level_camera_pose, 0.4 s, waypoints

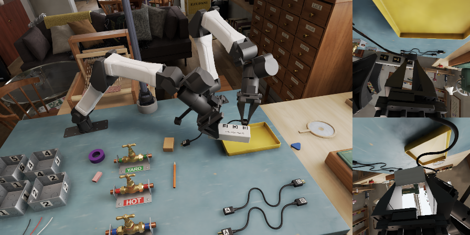R 98 535 565, 72 68 -14, 20 -1 98, 56. L 209 538 609, -17 71 -68, 98 3 -22, 17. Camera 1432, -5 63 77, 100 8 0
R525634391572568486520499598056 L552634402483571432598503478017

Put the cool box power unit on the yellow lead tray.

R525634391572568486520498598046 L553634401483571432598503478007
